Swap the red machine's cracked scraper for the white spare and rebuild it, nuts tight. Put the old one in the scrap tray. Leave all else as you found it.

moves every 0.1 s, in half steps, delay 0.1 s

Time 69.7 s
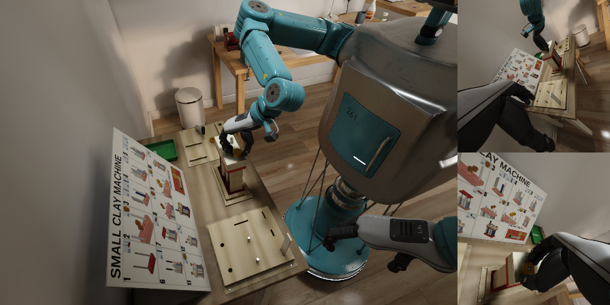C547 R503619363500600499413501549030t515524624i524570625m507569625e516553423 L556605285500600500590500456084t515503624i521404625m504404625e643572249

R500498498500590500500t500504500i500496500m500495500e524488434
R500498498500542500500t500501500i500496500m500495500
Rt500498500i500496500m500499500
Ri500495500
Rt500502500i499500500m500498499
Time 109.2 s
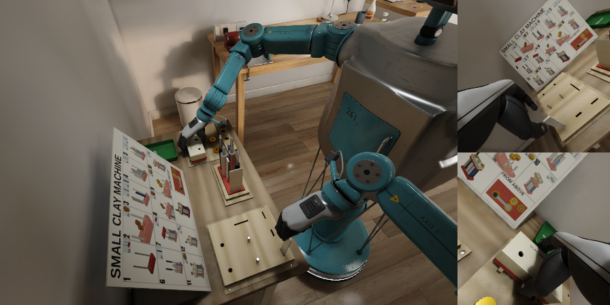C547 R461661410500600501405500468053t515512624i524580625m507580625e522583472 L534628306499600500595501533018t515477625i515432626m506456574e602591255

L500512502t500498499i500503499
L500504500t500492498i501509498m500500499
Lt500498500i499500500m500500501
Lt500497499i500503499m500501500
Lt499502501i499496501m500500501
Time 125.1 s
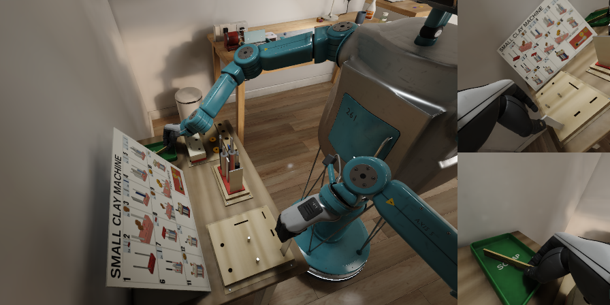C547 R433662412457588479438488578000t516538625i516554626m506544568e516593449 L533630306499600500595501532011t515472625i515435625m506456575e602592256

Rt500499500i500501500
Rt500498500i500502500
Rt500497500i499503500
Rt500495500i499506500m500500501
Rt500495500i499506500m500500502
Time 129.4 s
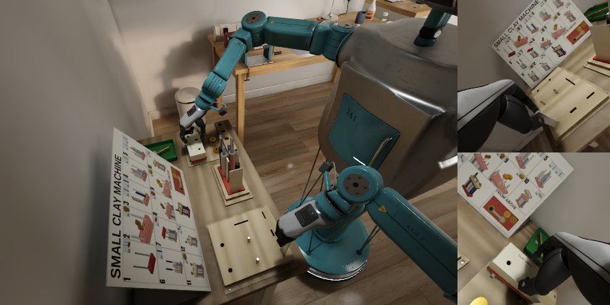C547 R462648410501600500405500467032t515515625i515579626m507544575e523574475 L534637306500600500595500532001t515464624i516441625m506456574e602596256

Lt500495500
Lt500495500i501505500
Lt500499500i500501500
Lt500496498i500505498m500500499
Lt501493497i501508497m500500497
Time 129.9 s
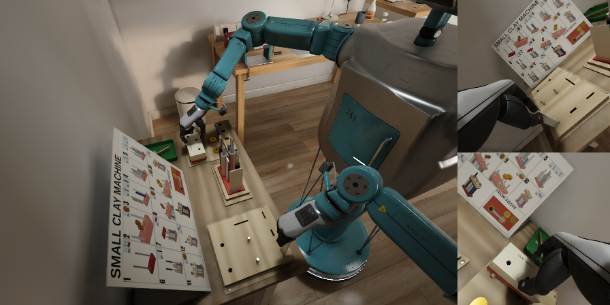C547 R462648410501600500405500467032t515515625i515579626m507544575e523574475 L534637306500600500595500532000t515461625i516444626m506456574e602596256

L500496500
L500480500t500492497m500500497
L500462500m500500497
L500454500m500500497
L500456500t501492498i501508497m500500497
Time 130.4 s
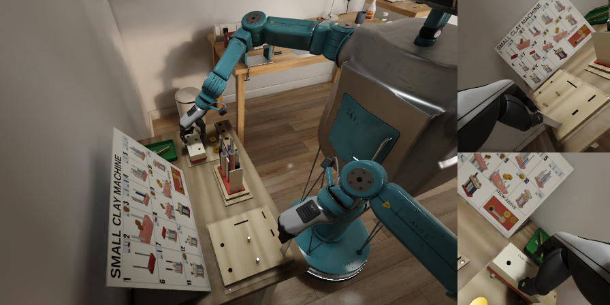C547 R462648410501600500405500467032t515515625i515579626m507544575e523574475 L534632306500600500595500532000t515460624i516445625m506456570e602594256

L500472500
Lm500500497
hold
hold
Lm500500497
hold
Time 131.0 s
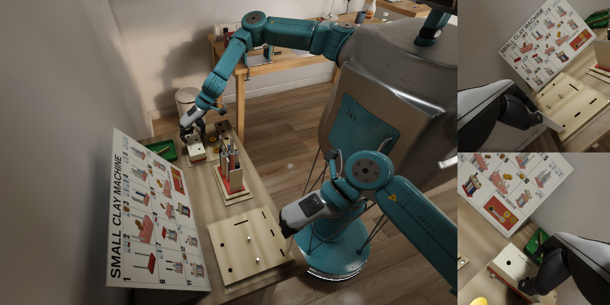C547 R462648410501600500405500467032t515515625i515579626m507544575e523574475 L534627306500600500595500532000t515460624i516445625m506456566e600592256

hold
Rt500499500i500502500 Lm500499498
Rt500493501i501508501m499501511
Rt500484501i504517501m498513534
Rt500478499i505519499m499543547
Rt501481497i506518497m501557537
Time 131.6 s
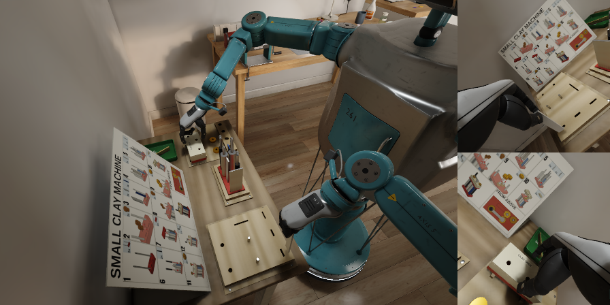C547 R462648410501600500405500467044t515507626i517588627m506545589e523574475 L534627306500600500595500532000t515460624i516445625m506455562e600592256

Ri505511498m502547517
Rm501526502
hold
Rt500499500m500504499
hold
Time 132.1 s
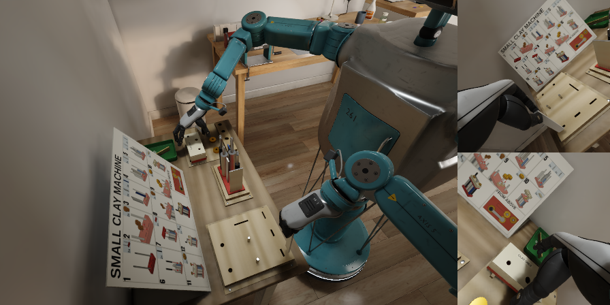C547 R462648410501600500405500467096t516489623i523605625m506605626e523574475 L534627306500600500595500532000t515460624i516445625m506455562e600592256

hold
hold
Rt500502501i500499500m500498500 L492484515
Rt500504501i500497500m500497500 L484468533e454486522
Rt500507502i500499500m500498500 L472448557500498502500e426478536
Rt500508502 L464432574499496504500e408472552
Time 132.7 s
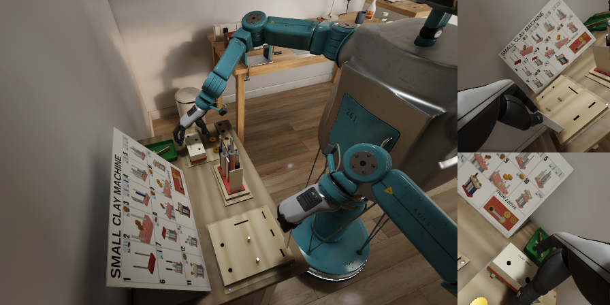C547 R462648409501600500405500467096t515489623i523600626m506604625e523573475 L532624310500600500595500533000t515460624i516445625m506455562e596591258

Rt500503500i501501499m500495500 L460422583499496504500e401446561
Rt500503501i501504499m500498501 L459418587e412406561
Rt500499499m500498500 L459418587499496504500e428378563
Rt500503499i500499498m500495500 L459418587499496504500e441372575
Rt500502499i500494499m500496500 L459418587499496504500e456380580
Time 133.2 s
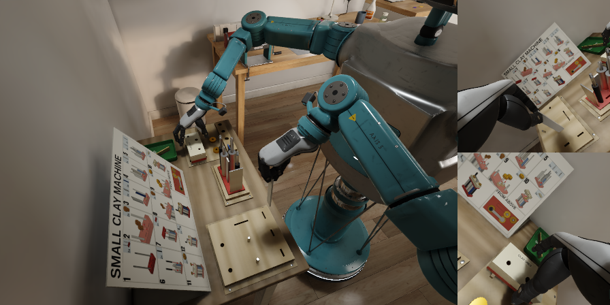C547 R462648410501600500405500467090t515496625i524600626m506601626e523573475 L521604331497600499593503536000t515460624i516445625m506455562e573571273

Rt500503500i500498499m500495500 L457420586499496504500e465400588
Rm500499500e500498500 L458430591499496504500e471418596
Rt500506501i500500501m500497500 L461448598501496504500e474442601
Rt499500500i500498500 L464472600e476466601
Rt500503500i500497500 L468496593499498504500e482474601
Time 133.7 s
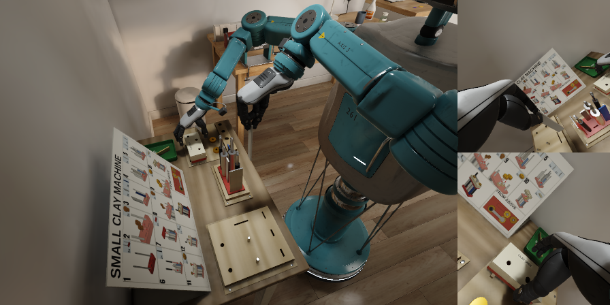C547 R462648410501600500405500467081t516500625i524597625m506596625e523573475 L510585355494600498592506540000t515460624i516446625m506455562e563546298

L477526564e488492569
Rt500498500 L485548536e488516532
L491568512e486534507
L492578500t502492498e482548496
L494582499
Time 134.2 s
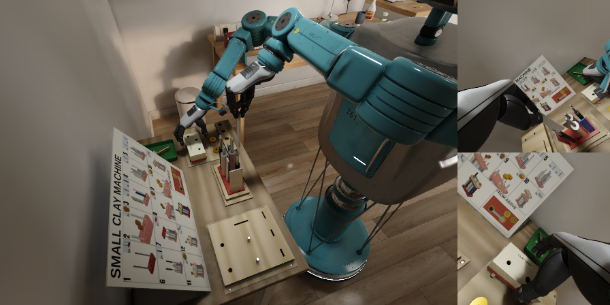C547 R462648410501600500405501467079t515500625i524594625m506594625e523573475 L505593370493600497591508541000t515460624i516446625m506455562e559547314

L496582499
L496580499e486564499
L496580501e486582499
L496582501e490582500
L496580499e496574499
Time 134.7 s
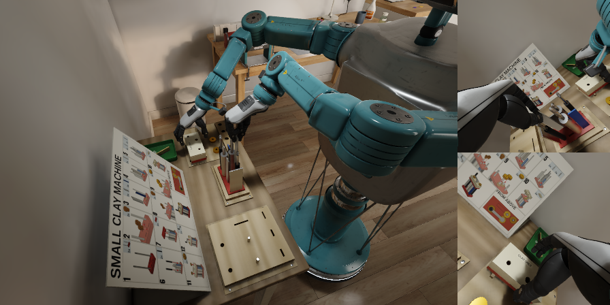C547 R462648410501600500405500467080t515499625i524594625m506594625e523573475 L503615370493600497591508540000t515460625i516445625m506455562e555564313

L496566499e500566500
L496550499e502556500
L498530500
hold
hold
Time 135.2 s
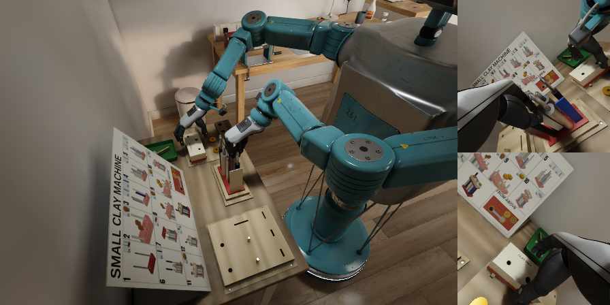C547 R462648410501600500405501467080t515499625i524594625m506594625e523573475 L502631370493600497591508540000t515460625i516445625m506455562e555579313

hold
hold
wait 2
L500500500503500497500
L498502500504502493500
hold
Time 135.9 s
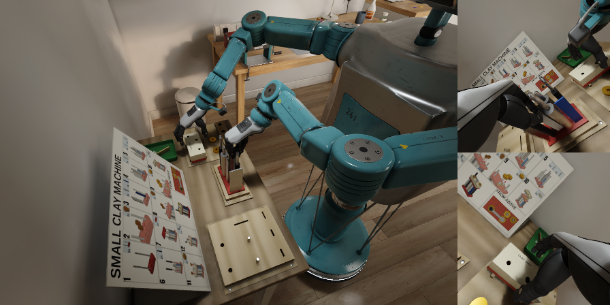C547 R462648410501600500405500467080t515499625i524594625m506594625e523573475 L502631370494600498591507540000t515460625i516445625m506455562e555579313

hold
hold
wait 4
L500502498
L500506498
L500510498
